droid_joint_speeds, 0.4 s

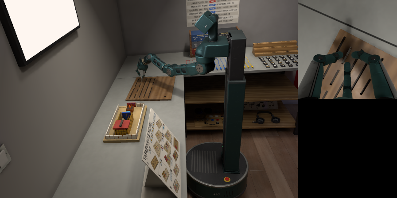R joints 41 65 46 25 -58 132, 646 -449 73, 25 -31 -92, -97 -1 -26, 27, tips 0 -22 152, 19 11 152, -19 11 152. Torso joints 488. Base. Camera 107 1624 992, 21 -85 -48, -98 -17 -11

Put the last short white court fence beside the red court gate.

[0.00, -0.02, -0.03, 0.01, 0.04, -0.02, 0.82, 0.000, 0.000, 0.000, 0.000, 0.000, 0.000, 0.000, 0.000, 0.000, 0.012, 0.000, 0.000, 0.000]
